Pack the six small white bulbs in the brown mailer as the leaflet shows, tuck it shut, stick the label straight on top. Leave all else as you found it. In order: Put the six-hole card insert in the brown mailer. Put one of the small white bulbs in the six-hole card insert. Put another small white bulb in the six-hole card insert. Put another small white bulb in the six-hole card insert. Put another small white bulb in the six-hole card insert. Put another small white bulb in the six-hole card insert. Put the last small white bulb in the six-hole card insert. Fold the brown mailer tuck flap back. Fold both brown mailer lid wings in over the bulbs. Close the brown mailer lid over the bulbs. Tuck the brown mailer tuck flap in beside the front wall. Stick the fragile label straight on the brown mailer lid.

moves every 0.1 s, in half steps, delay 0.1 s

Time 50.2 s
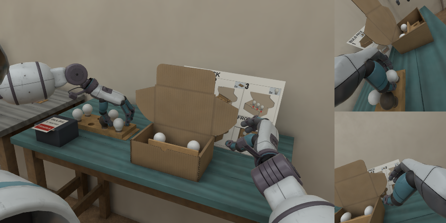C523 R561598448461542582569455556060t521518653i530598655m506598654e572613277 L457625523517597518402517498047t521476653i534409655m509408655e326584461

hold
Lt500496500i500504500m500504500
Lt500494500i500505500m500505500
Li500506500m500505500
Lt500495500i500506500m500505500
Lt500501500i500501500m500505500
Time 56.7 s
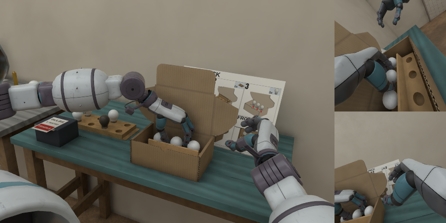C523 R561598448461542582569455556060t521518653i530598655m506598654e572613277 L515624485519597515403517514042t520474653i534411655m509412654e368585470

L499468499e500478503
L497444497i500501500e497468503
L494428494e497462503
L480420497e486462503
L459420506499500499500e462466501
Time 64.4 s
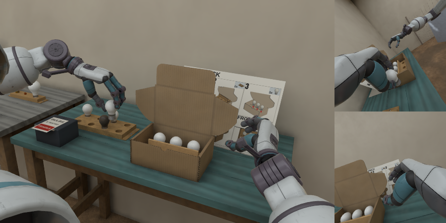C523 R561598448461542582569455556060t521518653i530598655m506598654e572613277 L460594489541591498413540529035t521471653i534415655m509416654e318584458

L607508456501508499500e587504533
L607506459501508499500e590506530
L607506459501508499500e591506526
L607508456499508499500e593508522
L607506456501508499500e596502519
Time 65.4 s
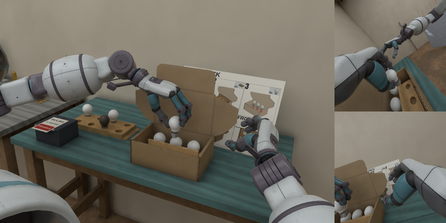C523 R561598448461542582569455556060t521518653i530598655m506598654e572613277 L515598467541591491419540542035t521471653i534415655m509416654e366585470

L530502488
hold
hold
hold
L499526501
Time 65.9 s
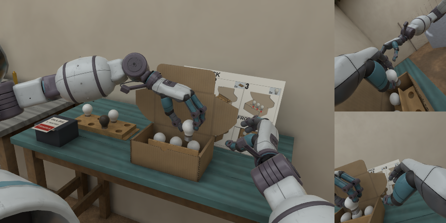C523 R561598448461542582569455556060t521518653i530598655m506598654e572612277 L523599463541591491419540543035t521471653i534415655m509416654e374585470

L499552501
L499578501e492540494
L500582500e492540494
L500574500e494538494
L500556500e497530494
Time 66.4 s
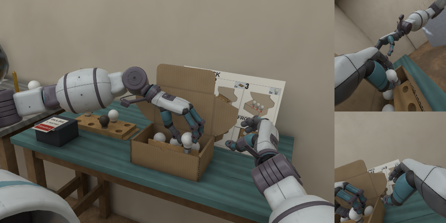C523 R561598448461542582569455556060t521518653i530598655m506598654e572612277 L523612464541591491419541543035t521471653i534415655m509416654e372592469

L501540501e499520496
L500532500e499516496
L500528500e497512497
L500524500
hold
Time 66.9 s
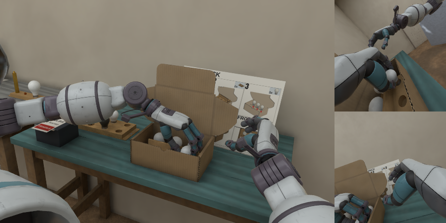C523 R561598448461542582569455556060t521518653i530598655m506598654e572612277 L523623464541591491419541543035t521471653i534415655m509416654e372598467

L500504500
hold
hold
L500500500t501493499i500503499m500502499
Lt501500500i500501500m500501500
Lt500501500i500499500m500499500
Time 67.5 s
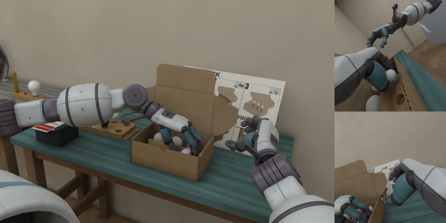C523 R561598448461542582569455556060t521518653i530598655m506598654e572613277 L523625464541591491419541543036t521471653i534415655m509416654e372599467

hold
Lt499500500i500499500m500499500
Lt500501500i500499500m500498500
Lt500502500i500497500m500497500
Li500498500
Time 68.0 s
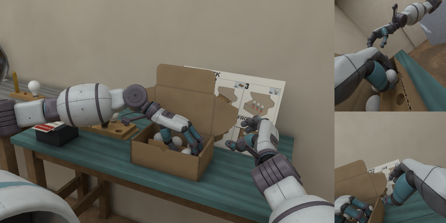C523 R561598448461542582569455556060t521518653i530598655m506598654e572613277 L523625464541591491419541543040t521473654i534413655m509414654e372599467

hold
Lt500499500m500499500
L499488501
L496468501
L492444500
L487428501e491460508
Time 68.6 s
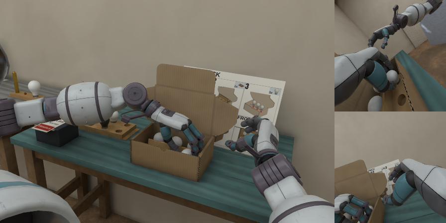C523 R561598448461542582569455556060t521518653i530598655m506598654e572613277 L523622464541591491419541543042t521474653i534411655m509411654e371597467

L474418511501500501500e484452510
L454416522503500506500e473446509
L433438537503498511500e459452506
L415468550502498517500e448458503
L405492560504496521500e445466500
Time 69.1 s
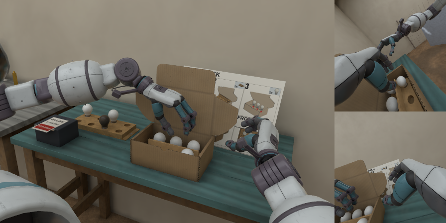C523 R561598448461542582569455556060t521518653i530598655m506598654e572613277 L513603468538592493418537543042t521473653i534411655m509411654e365586470

L402500563505496523500e446466499
L404500561505496523500e446470496
L404500561505496523500e452470496
L404500561505496523500e456472495
L404500564505496523500e458472493
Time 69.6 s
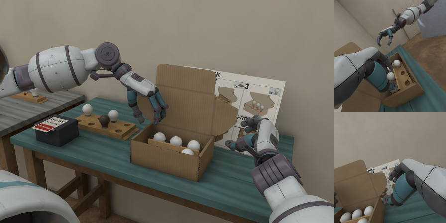C523 R561598448461542582569455556060t521518653i530598655m506598654e572613277 L488602484520598498411519541042t521473653i534411655m509411654e351578469

L407500564505496523500e463472493
L407502564505496523500e470474495
L412502573507496524500e479474495
L422504583507496524500e497472500
L438504595507496524500
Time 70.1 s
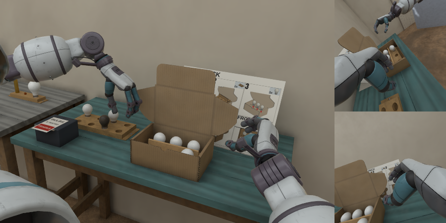C523 R561598448461542582569455556060t521518653i530598655m506598654e572613277 L463603501502600503408500538042t521473653i534411655m509411654e341572467

L455506604507496524500
L473508611508494526500
L485510614508494526500
L492514613508496523500e596470511
L493522609507496521500e603472507
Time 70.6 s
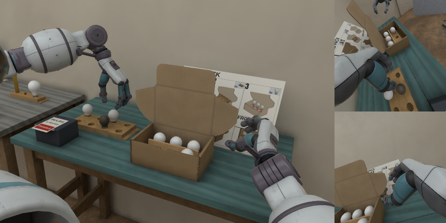C523 R561598448461542582569455556060t521518653i530598655m506598654e572613277 L451604528481598507408480534042t521473653i534411655m509411654e353566469

L497534586507498519500
L500546550
L500544520506500506500
L498524507
hold
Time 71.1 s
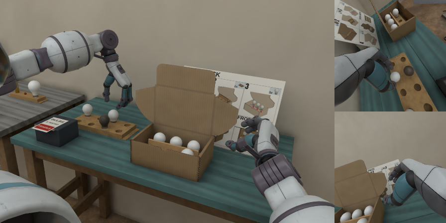C523 R561599448461542582569455556060t521518653i530598655m506598654e572613277 L449613545470595510411468532042t521473653i534411655m509411654e371565471

hold
hold
L500502500
L500504500t500501500i499499500m500499500
L501518501t500502500i499497500m500497500
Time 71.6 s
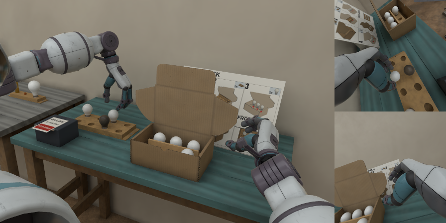C523 R561598448461542582569455556060t521518653i530598655m506598654e572613277 L449613546469595511411468531042t521473653i534411655m509411654e371565471

L503534500
L501546501
L501546501t500501500
L501538501
L501532499
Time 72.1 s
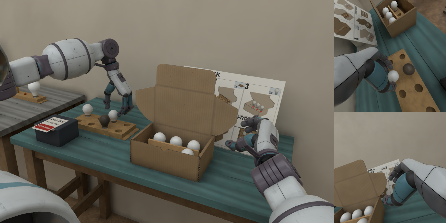C523 R561598448461542582569455556060t521518653i530598655m506598654e572613277 L449621546469595511411467531047t521475653i533408655m509408654e371569471

L500518500e496500498
Le500498500
L500498500
hold
hold
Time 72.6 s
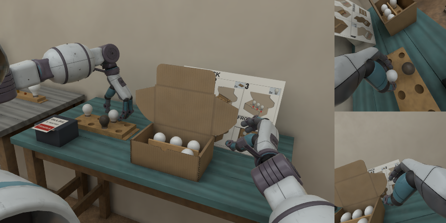C523 R561598448461542582569455556060t521518653i530598655m506598654e572612277 L449626546469595511411468531047t521475653i533408655m509408654e371571471

Lt500498500i500503500m500501500
Lt500494500i500506500m500505500
hold
Lt500495500i500506500m500505500
Lt500501500i500501500m500505501
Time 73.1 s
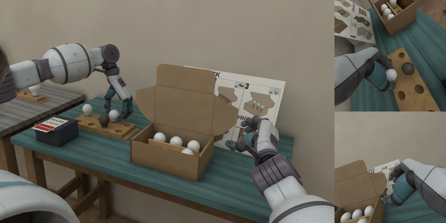C523 R561598448461542582569455556060t521518653i530598655m506598654e572613277 L449626546469595511411468531039t521472654i533412655m509412654e370571471

Lm500505500
Lm500505500
Lt501496499i500503499m500501499
Lt501491498i500505499m500502499
Lt501490498
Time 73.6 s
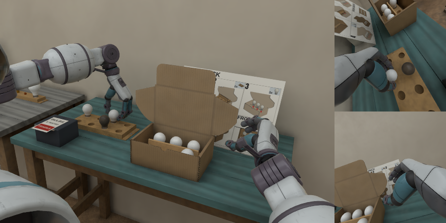C523 R561598448461542582569455556060t521518653i530598655m506598654e572613277 L450626546469595511411468531038t521473654i533414655m509417655e370571471

Li500505499m500503499
Lt500491499i499506499m499504499
hold
hold
Lm500503499
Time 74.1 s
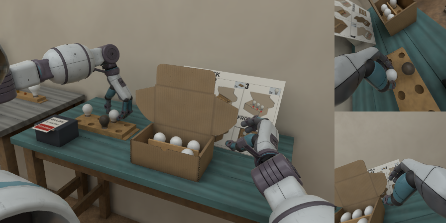C523 R561598448461542582569455556060t521518653i530598655m506598654e572613277 L449626546469595511411468531035t521471653i534414655m509417654e370571471

L500498500
L500488500
L500474500
L500456500
L499440499
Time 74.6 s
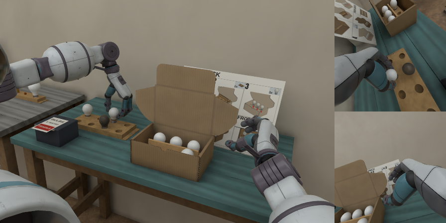C523 R561598448461542582569455556060t521518653i530598655m506598654e572613277 L450622546470595511411468531035t521471653i534414655m509417654e370570471

L500416497e507454499
L500400489e504446499
L504404460500502500500e477456497
L507428427500504500500e451476497
L509454403499504501500t501490498e438488496
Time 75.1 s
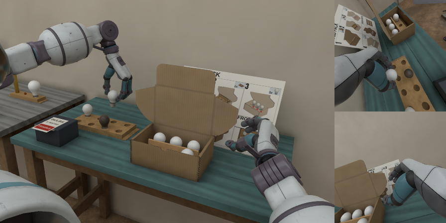C523 R561598448461542582569455556060t521518653i530598655m506598654e572613277 L450601541470595512411468532035t521471653i534414655m509417654e370560470

L511470390499506501500t501489498i499507499m500504499e436494494
L517480384497506500500t501487497i499507498e445496494
L525486385497506500500
L539490391497506500500
L555498398497506500500t501488498i499508498m500505498
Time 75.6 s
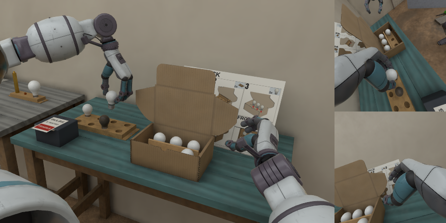C523 R561598448461542582569455556060t521518653i530598655m506598654e572612277 L455593512470594514413467536035t521470653i534414655m509417655e355558469

L573504408497506500500e534498504
L587510417497506500500e551494504
L594512424499506499500e562496504
L595516429499506499500t501490498i499507499m500503499e573504505
L595516434499506499500t501491498i499506499e576504502
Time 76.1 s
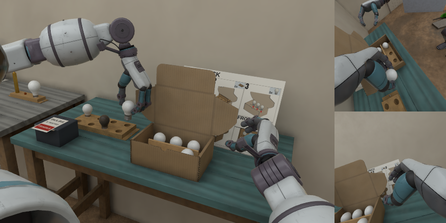C523 R561598448461542582569455556060t521518653i530598655m506598654e572612277 L475595490471594515415467541035t521471653i534414654m509417654e364557470

L591516436499506499500m500502499e574502499
L575512445500504500500
L553508460
L529504481
L509502495500502497500
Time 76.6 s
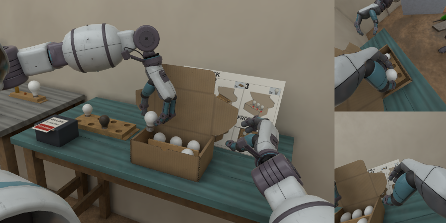C523 R561598447461542582569455556060t521518653i530598655m506598654e572612277 L494598477471594515417467544035t521471653i533414655m509417654e381558469

L500500500
hold
hold
L500500500
L499514501
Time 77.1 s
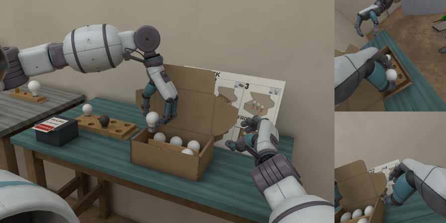C523 R561598448461542582569455556060t521518653i530598655m506598654e572612277 L495598477472595516417468545035t521471653i533414655m509417654e382558469

L500538503
L501566501e494528503
L501582501e491534503
L501578501e494534503
L500566500e497532503
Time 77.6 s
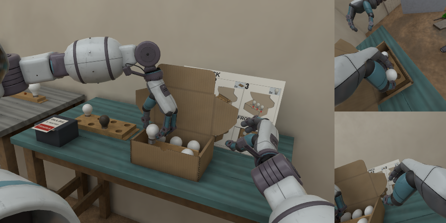C523 R561598448461542582569455556060t521518653i530598655m506598654e572612277 L495612477471595516417468545035t521471653i533414655m509417654e381563470

L500546500e496524501
L500536500e499518501
L500526500
L499526499
L500518500
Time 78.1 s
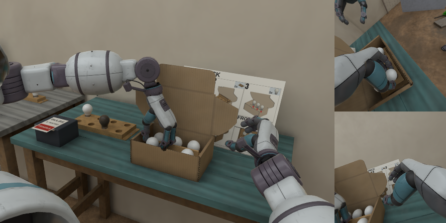C523 R561598448461542582569455556060t521518653i530598655m506598654e572613277 L495623477472595516417468545035t521471653i533414655m509417654e380569470

L500512500
hold
hold
hold
Lt500496500i500503500m500501500
Lt500499500i500501500m500501500
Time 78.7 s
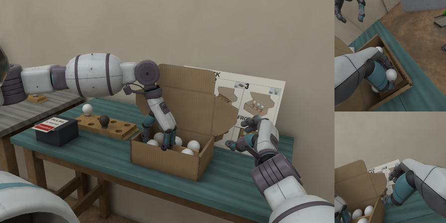C523 R561598448461542582569455556060t521518653i530598655m506598654e572613277 L495625477472595516417468545035t521471653i533414655m509417654e380571470

Lt500501500i500499500m500499500
hold
Lt500501500i500499500m500498500
Li500499500
Lt500502500i500498500m500498500
hold
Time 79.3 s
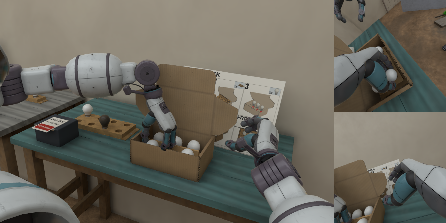C523 R561598448461542582569455556060t521518653i530598655m506598654e572613277 L495625477472595516417468545040t520473653i534412655m509415654e380571470

Lt500501500m500498500
Lt501499500m500497500
L501488499
L504466499
L506440497
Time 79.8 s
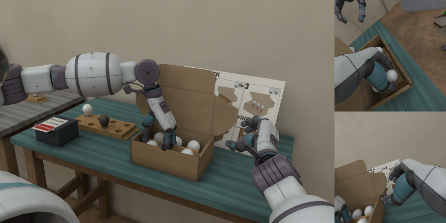C523 R561598448461542582569455556060t521518653i530598655m506598654e572613277 L495623477472595516417468545043t521474653i534411655m509411654e380570470

L509422495e517458498
L496416501499498499500e497454497
L469422516500496497500
L435446537500494494500
L410476550500494492500
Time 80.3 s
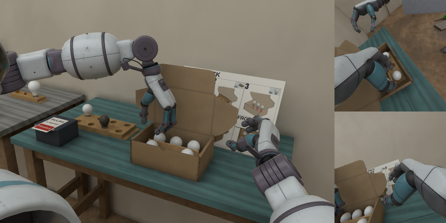C523 R562598447461542582569455556060t521518653i530598655m506598654e572612277 L492604478473595515415469543042t521473653i534411655m509411654e379561470

L398498561499494490500e392512500
L397504566499492490500e390512495
L404502570500492489500e404514492
L409502576502492490500e418516490
L416504583500492492500e431514489
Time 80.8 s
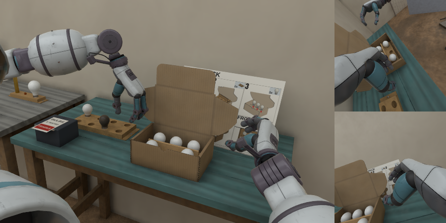C523 R561598448461542582569455556060t521518653i530598655m506598654e572613277 L467603494482597514410477538042t521473653i534411655m509411654e353564469

L422502589499492490500e442512489
L424506592499494490500e451514489
L427502595502494490500e461510491
L428502596502492490500e466508491
L430504595502492490500e479510495
